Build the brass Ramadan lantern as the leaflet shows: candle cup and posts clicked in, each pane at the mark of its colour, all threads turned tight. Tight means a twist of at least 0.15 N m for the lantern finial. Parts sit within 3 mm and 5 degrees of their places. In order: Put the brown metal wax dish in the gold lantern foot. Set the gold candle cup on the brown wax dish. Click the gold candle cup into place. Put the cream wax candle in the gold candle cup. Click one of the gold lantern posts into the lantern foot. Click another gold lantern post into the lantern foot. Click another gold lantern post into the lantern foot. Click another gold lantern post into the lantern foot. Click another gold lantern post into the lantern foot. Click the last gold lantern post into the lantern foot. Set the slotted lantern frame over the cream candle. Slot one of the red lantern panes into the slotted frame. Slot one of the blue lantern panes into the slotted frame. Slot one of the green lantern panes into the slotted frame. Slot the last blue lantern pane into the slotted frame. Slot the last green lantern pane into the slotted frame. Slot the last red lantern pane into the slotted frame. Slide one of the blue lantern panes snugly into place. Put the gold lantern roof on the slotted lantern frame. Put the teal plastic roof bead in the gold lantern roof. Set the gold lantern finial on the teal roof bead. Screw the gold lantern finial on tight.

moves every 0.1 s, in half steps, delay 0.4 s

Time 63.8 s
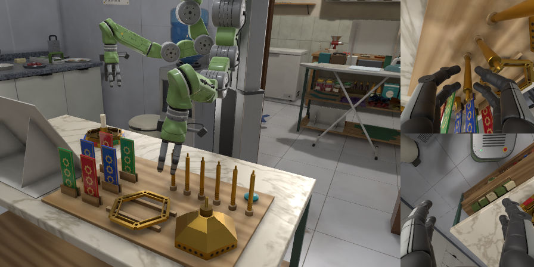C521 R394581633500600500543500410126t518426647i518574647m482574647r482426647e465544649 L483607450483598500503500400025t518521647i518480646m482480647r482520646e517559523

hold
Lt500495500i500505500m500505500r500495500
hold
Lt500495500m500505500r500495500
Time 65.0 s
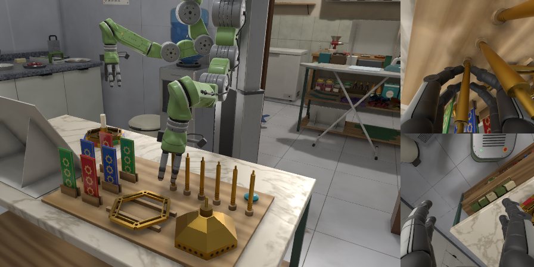C521 R394581633500600500543500410126t518426647i518574647m482574647r482426647e465544649 L483612450483598499503500400009t518512647i518487647m482489647r482511647e517561523

Lt500471483i500539475m500536473r500464473
Lt500469479i500543469m500539468r500461468
Lt500469480i500542470m500539469r500462469
Lr500462470
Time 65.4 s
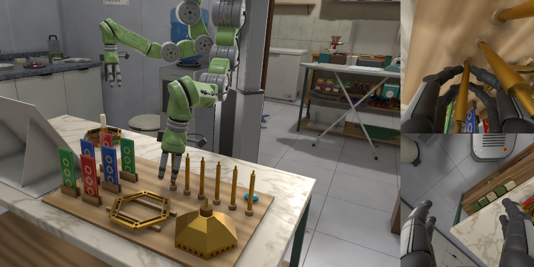C521 R394581633500600500543500410126t518426647i518574647m482574647r482426647e465544649 L483612450483598499503500400008t518511646i518487646m482494646r482506646e517561523

Lt500471481
hold
L501484503
L501462503
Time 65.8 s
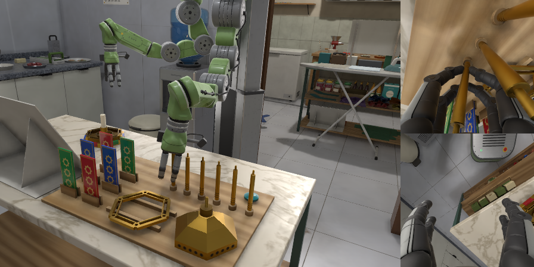C521 R394581633500600500543500410126t518426647i518574647m482574647r482426647e465544649 L483612450483598499503500400005t518508645i518488646m482495645r482504645e517561523

L498438506
L491420511
L479414526
L460418546
L441434565
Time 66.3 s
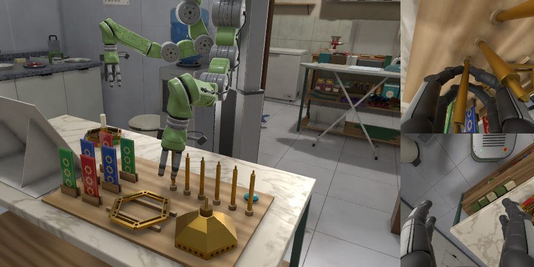C521 R394581633500600500543500410126t518426647i518574647m482574647r482426647e465544649 L483607450482598499503500400005t518508645i518488646m482495645r482504645e517559523

L428454576503502499500
L423474583
L422490585
L422498585500502500500
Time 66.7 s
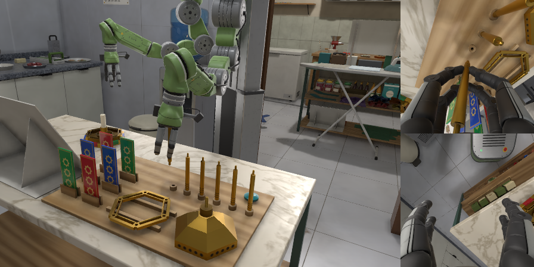C521 R395581633500600500543500410126t518426647i518574647m482574647r482426647e465544649 L477591457482598499503499400005t518508645i518488646m482495645r482504645e514554526

L422502585
L422504585502502501500
L422504585
L423504583502502501500
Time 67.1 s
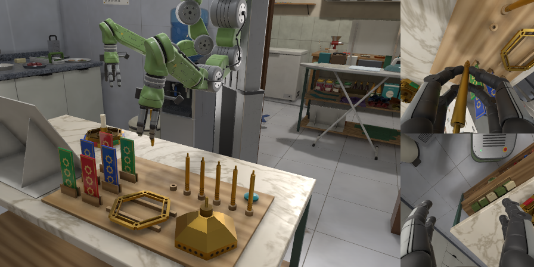C521 R394581633500600500543500410126t518426647i518574647m482574647r482426647e465544649 L461587473483599499502500400005t518508645i518488646m482495645r482504645e509555534

L423504583
L423504583501502503500
L425504584501502503500
L425504584
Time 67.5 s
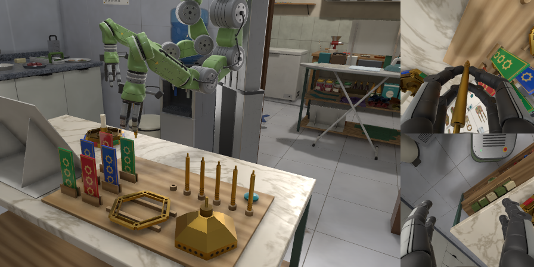C521 R394581633500600500543500410126t518426647i518574647m482574647r482426647e465544648 L444588490483599499501500400005t518508645i518488646m482495645r482504645e504558540

L425504584502502501500
L423502583
L423502583499502502500t501471482i500543469
L424504581499502502500
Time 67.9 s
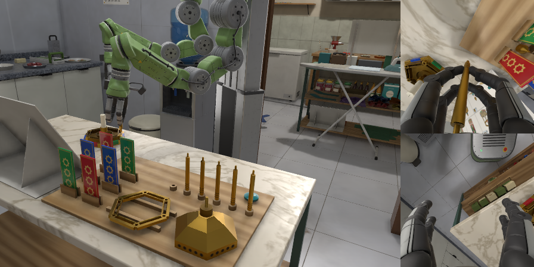C521 R394581633500600500543500410126t518426647i518574647m482574647r482426647e466544649 L428589508483599500500500400005t518508645i518488646m482495645r482504645e497559545

L423504583
L425506584501502503500
L426510582
L427520578501502503500
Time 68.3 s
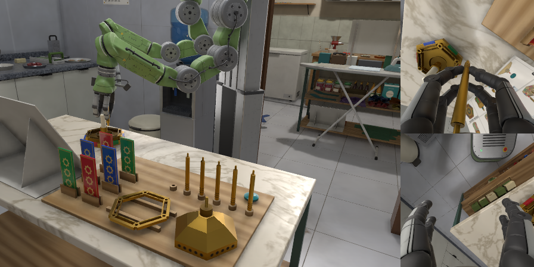C521 R394581633500600500543500410126t518426647i518574647m482574647r482426647e466544649 L411590525483599500499499400005t519508645i518488646m482495645r482504645e487558550

L430532575
L446542558
L472544532
L492536510
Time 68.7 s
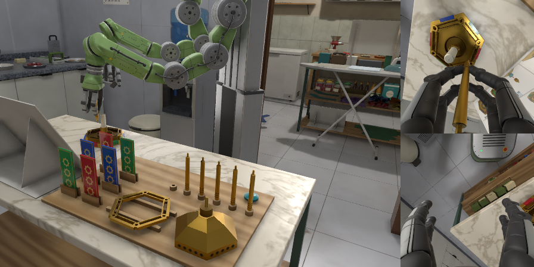C521 R394581633500600500543500410126t518426647i518574647m482574647r482426647e466544649 L395592542483599500498500400005t519508645i518488646m482495645r482504645e476555556

L501522498
L502510496
L503504497
hold
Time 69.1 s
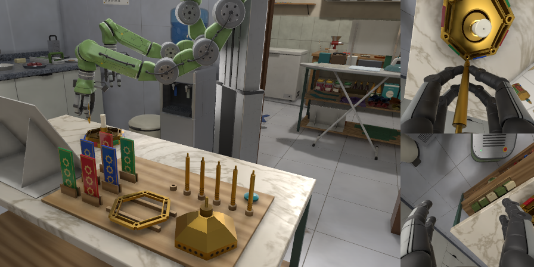C521 R394581633500600500543500410126t518426647i518574647m482574647r482426647e466544649 L385601553484599500497500400005t519508645i518488646m482495645r482504645e471554559

hold
hold
hold
hold
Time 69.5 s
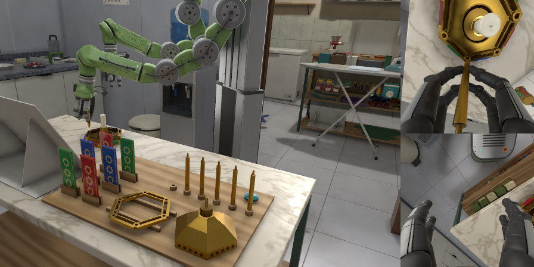C521 R394581633500600500543500410126t518426647i518574647m482574647r482426647e466544649 L385604553483598501497500400005t519508645i518488646m482495645r482504645e472555559

hold
L503498497
hold
L503498497t499471482i501543469
Li501543469
Li501543469
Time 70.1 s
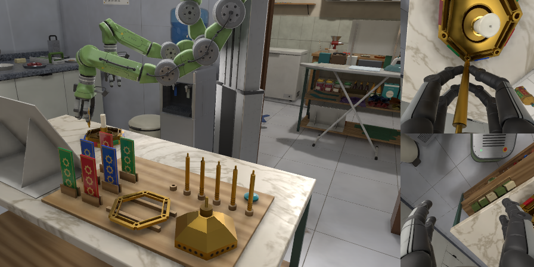C521 R394581633500600500543500410126t518426647i518574647m482574647r482426647e466544649 L385604553483598501497500400005t519508645i518488646m482495645r482504645e472555559

Li501543468
L503500499506500502500i502543468
L503504497511500505500i502543469
L504508495511500505500i502543469
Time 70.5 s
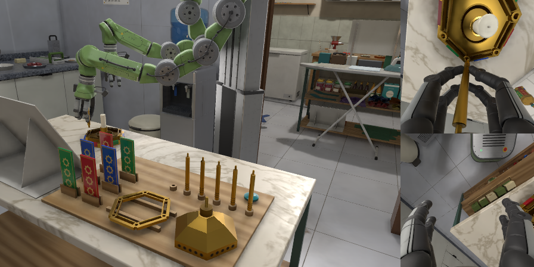C521 R394581633500600500543500410126t518426647i518574647m482574647r482426647e466544649 L385604552483598501497500400005t519508645i518488646m482495645r482504645e472555559

L505510498i502543469
L504514500i502543469
L504518502i502543469
L502518501i502543469
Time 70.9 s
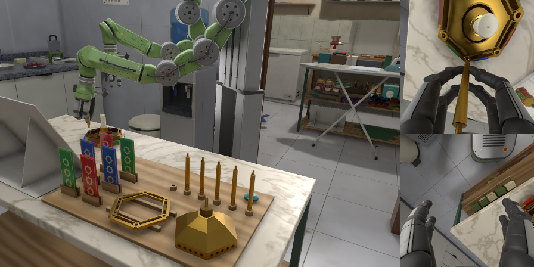C521 R394581633500600500543500410126t518426647i518574647m482574647r482426647e466544649 L385604552481598505497505400005t519509645i518488646m482495645r482504645e473556557

L503516499i502543468
L503510499499500502500i502543468
Li502543468
Li502543468
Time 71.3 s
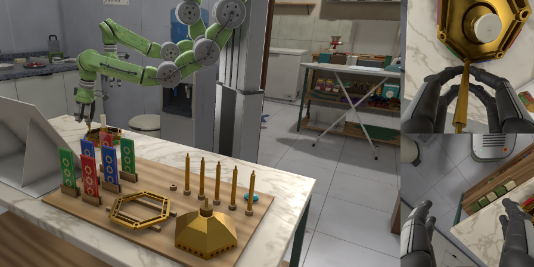C521 R394581633500600500543500410126t518426647i518574647m482574647r482426647e466544649 L385608552480598507497506400005t518509645i518488646m482495645r482504645e474557557

Li502543469
L503500499i502543469
L504508500i502543468
L504516500i502543468
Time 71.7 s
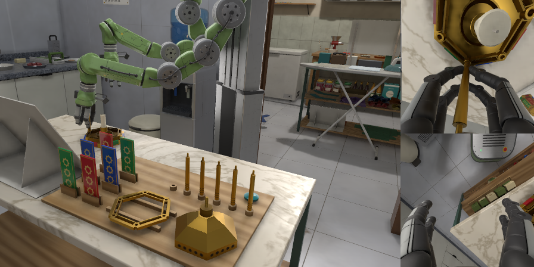C521 R394581633500600500543500410126t518426647i518574647m482574647r482426647e466544649 L385610552480598506497506400005t518509645i518488646m482495645r482504645e474557557

L507524499i502543469
L507528499i502542469
L507528499i502542470
Lt500470481i500542471
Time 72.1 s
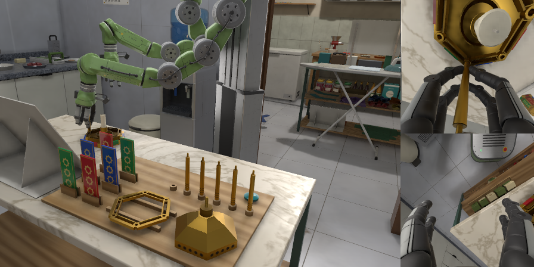C521 R394581633500600500543500410126t518426647i518574647m482574647r482426647e466544649 L385610552479598506497506400005t518508645i518488645m482495645r482504645e474557557

hold
hold
L506508500
L504492500
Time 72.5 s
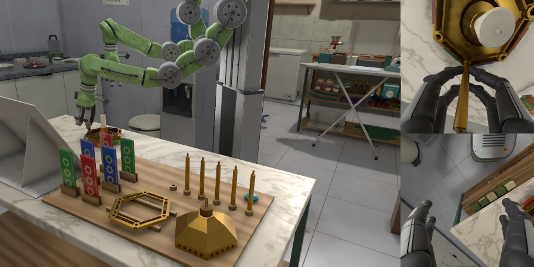C521 R395581633500600500543500410126t518426647i518574647m482574647r482426647e465544648 L385611552479598506497506400004t518508645i518488645m482495645r482504645e474557557

L504490500
hold
hold
hold
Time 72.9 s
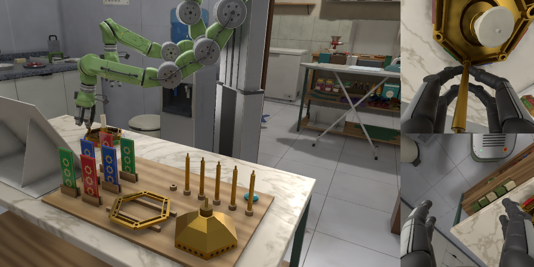C521 R394581633500600500543500410126t518426647i518574647m482574647r482426647e465544648 L385610552480598506497506400005t518508645i518488645m482495645r482504645e474557557

L504492500t500477486i500534479m500531479r500469479
Lt500492496i500513495m500512494r500488494
L504490500t500501500i500499500m500500501r500501500
Lt500501500i500499500m500499500
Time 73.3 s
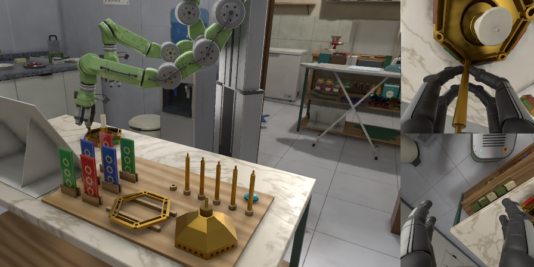C521 R394581633500600500543500410126t518426647i518574647m482574647r482426647e466544649 L385610552480598506497506400005t518508645i518487646m482495645r482504645e474558558

Lt500501499i500499499m500499499r500501499
L503492499t500501499i500499499m500498499r500501499
L501474498t500505500i500495500m500493500r500506500
L501446498t500509501i500492500m500489501r500511501
L503416499t500507501m500489501r500511501
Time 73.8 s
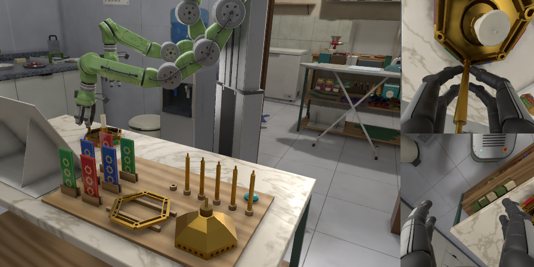C521 R394581633500600500543500410126t518426647i518574647m482574647r482426647e466544649 L385609552479598506497506400010t518511646i518485646m482493646r482507645e474557557

L502396501t500504501i500498501m500493501
L505384498i500501501r500504501
L509386493
L528402473m500499500
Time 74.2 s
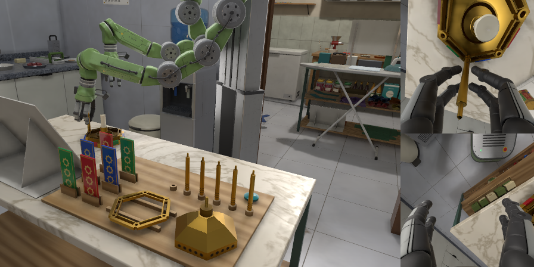C521 R394581633500600500543500410126t518426647i518574647m482574647r482426647e466544649 L385602552479598506497506400022t518518646i518479646m482485646r482515645e473555557

L549424453499500497500
L568458435
L579486422499498497500
L585502418
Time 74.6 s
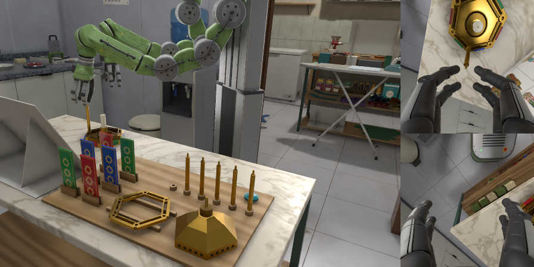C521 R394581633500600500543500410126t518426647i518574647m482574647r482426647e466544649 L386579551479598506497506400025t518520647i518479647m482481646r482520646e470547556

L586504416
L583506417497500497500
L583506417
L584506420
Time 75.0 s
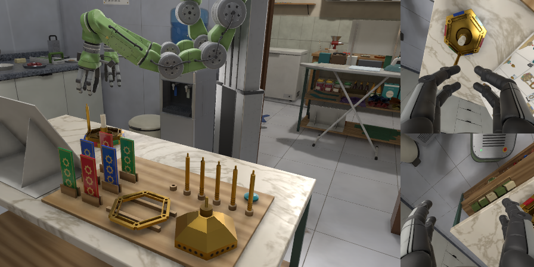C521 R394581633500600500543500410126t518426647i518574647m482574647r482426647e466544649 L400571537479598505498505400025t518520647i518479647m482480646r482520646e480548550

L586506416500498496500
L586506416
L585506418497498497500
L584504420
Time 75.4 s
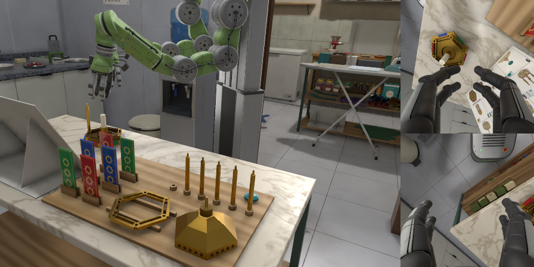C521 R394581633500600500543500410126t518426647i518574647m482574647r482426647e465544649 L417572520479598504498504400025t518520647i518479647m482480646r482520646e492549545

L584504420
L585504418499498497500
L583504417
L583504419
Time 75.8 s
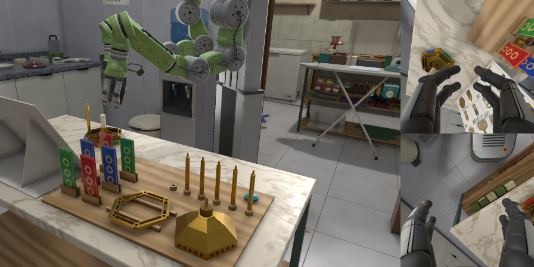C521 R394581633500600500543500410126t518426647i518574647m482574647r482426647e465544649 L434573503480598503500503400025t518520647i518479647m482480646r482520646e501548541

L584504420496498498500
L584504422
L582504421
L582502421
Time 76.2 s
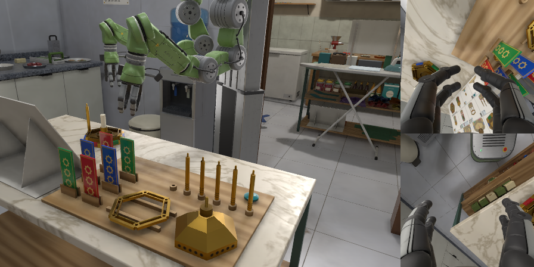C521 R394581633500600500543500410126t518426647i518574647m482574647r482426647e465544649 L451574486481598503500503400025t518520647i518479647m482480646r482520646e508547536

L583502419497498497500
L583504419
L582504421496498498500
L580510427
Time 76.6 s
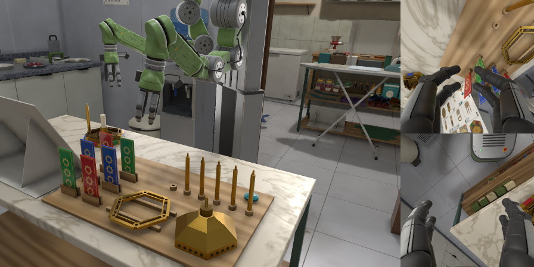C521 R394581633500600500543500410126t518426647i518574647m482574647r482426647e465544649 L468575469481598502501502400025t518520647i518479647m482480646r482520646e513545529

L573518432496498498500
L546528456
L521534480
L505528498
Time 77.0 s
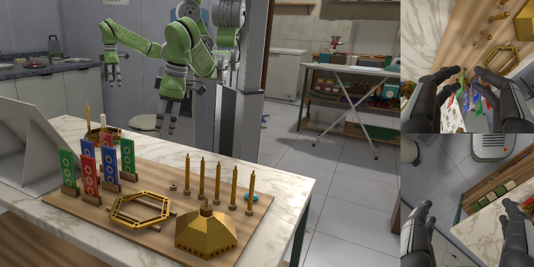C521 R394581633500600500543500410126t518426647i518574647m482574647r482426647e465544649 L485576452482598501502501400025t518520647i518479647m482480646r482520646e518542519

L501514503
hold
hold
hold
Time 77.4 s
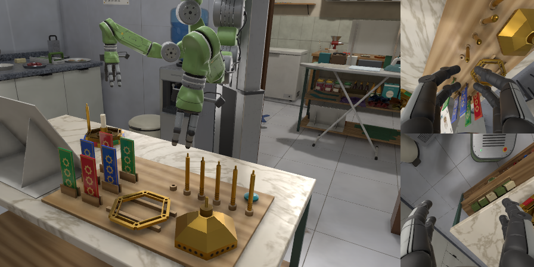C521 R395581633500600500543500410126t518426647i518574647m482574647r482426647e465544649 L494583443483598500503501400025t518520647i518479647m482480646r482520646e520545515

hold
hold
L498498506
hold
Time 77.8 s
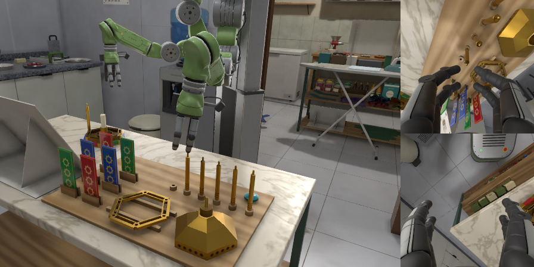C521 R394581633500600500543500410126t518426647i518574647m482574647r482426647e465544649 L494584444483599500503500400025t518520647i518479647m482480646r482520646e520545516

hold
hold
L502510505
L502526505
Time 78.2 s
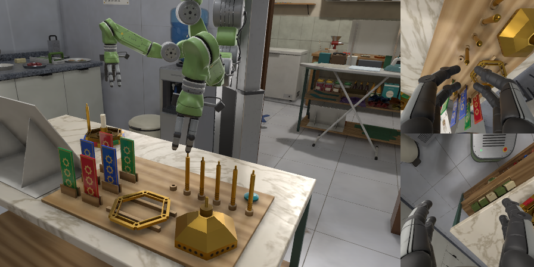C521 R394581633500600500543500410126t518426647i518574647m482574647r482426647e465544649 L493584444483599500503500400025t518520647i518479647m482480646r482520646e520546516

L502550505
L501570503
L501582503
L501580503
L501572503
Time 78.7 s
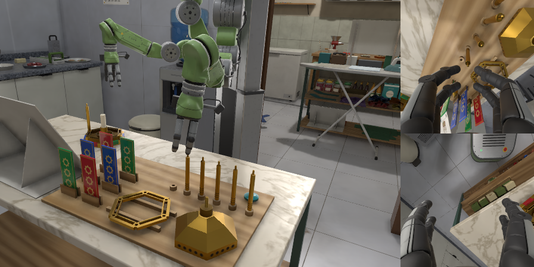C521 R394581633500600500543500410126t518426647i518574647m482574647r482426647e465544649 L493588444483599500503500400025t518520647i518479647m482480646r482520646e520549517

L501558503
L501538503
L501522503
hold
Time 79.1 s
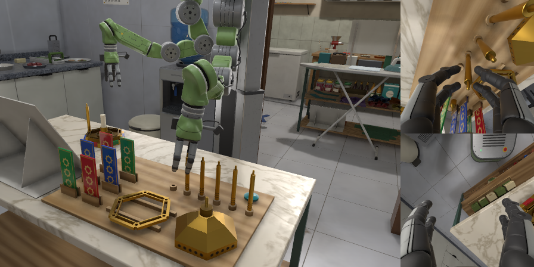C521 R394581633500600500543500410126t518426647i518574647m482574647r482426647e465544649 L493605444483599500503501400025t518520647i518479647m482480646r482520646e520556519

L501500503
hold
Lt500497500i500504500m500502500r500498500
L502498501t500495500i500506500m500504500r500495500
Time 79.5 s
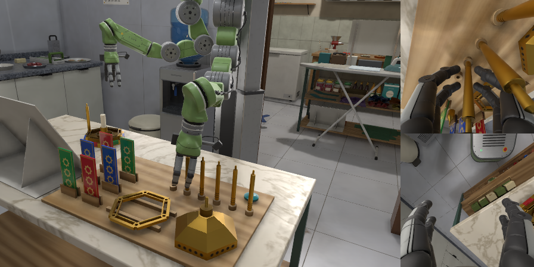C521 R394581633500600500543500410126t518426647i518574647m482574647r482426647e465544649 L493612444483599500503500400025t518520647i518479647m482480646r482520646e520558520

Lt500495500i500506500m500504500
Lt500495500i500506500m500504500r500495500
Lt500495500i500506500m500504500r500495500
Lt500495500i500506500m500504500r500495500
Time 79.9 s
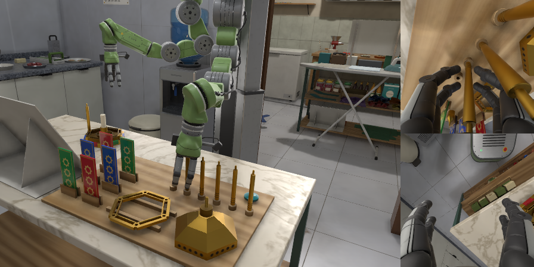C521 R394581633500600500543500410126t518426647i518574647m482574647r482426647e465544649 L493612444483599500503500400019t518517647i518482647m482481646r482518647e520558520

Lt500499500i500501499m500504500r500495500
Lt500500499m500504500r500495500
Lm500504500r500495500
Lm500505500r500495500
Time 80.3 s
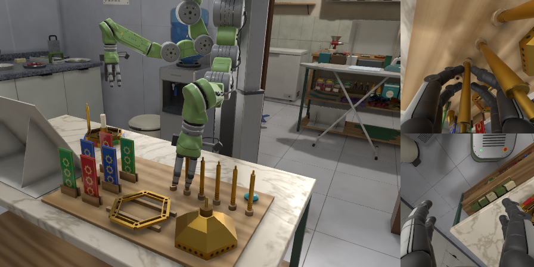C521 R394581633500600500543500410126t518426647i518574647m482574647r482426647e465544649 L493612444483599500503500400009t518512647i518487648m482486646r482512647e520558520

Lm500505500r500496500
Lm500505500
Lt500493497i500510496m500509495r500490495
Lt500483492i500524488m500522487r500476486
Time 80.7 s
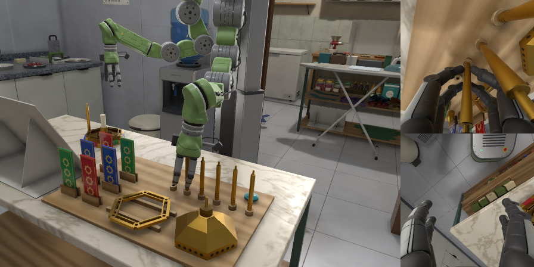C521 R394581633500600500543500410126t518426647i518574647m482574647r482426647e465544649 L493613444483599500503500400010t518513647i518487647m482491646r482507647e520558520

Lt500481491i500526486m500525484r500474483
Li500526486r500474484
Lm500524486
hold
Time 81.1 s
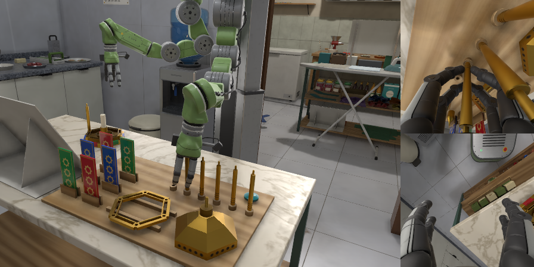C521 R394581633500600500543500410126t518426647i518574647m482574647r482426647e465544649 L493613444483599500503500400007t518511646i518489646m482494646r482505646e521558520

hold
L501474503
L498452506
L488448523
L477460547t500480489i500529483m500528482r500471481
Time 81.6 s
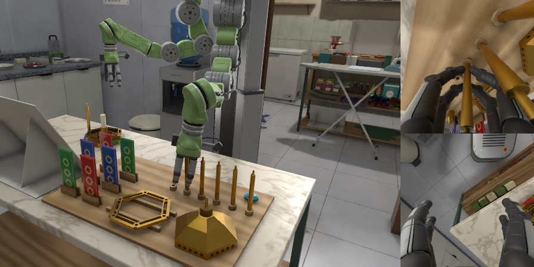C521 R394581633500600500543500410126t518426647i518574647m482574647r482426647e465544649 L493613444483599500503500400005t518511646i518489646m482494645r482504646e521558520

L461472568t500477487i500533480m500532479r500467477
L448480585500502500500t500474485i500537476m500535475r500464473
L442486595t500472483i500540472m500538471r500461469
L440490594502502501500t500471481i500541470m500539469r500460467
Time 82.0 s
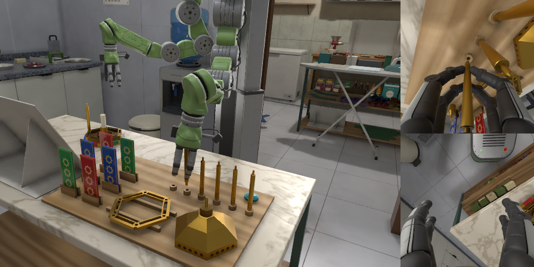C521 R395581633500600500543500410126t518426647i518574647m482574647r482426647e465544649 L492605447483598499503500400005t518511646i518489646m482494645r482504646e520557523

L435492590
L433494589
L430496586503502499500
L429496585
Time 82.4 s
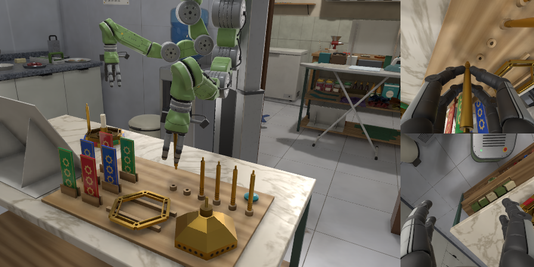C521 R394581633500600500543500410126t518426647i518574647m482574647r482426647e465544648 L481601464483599498502499400004t518510645i518490645m482495645r482504645e518561536

L427496583502502501500
L426496582
L423496577501502503500
L420496575
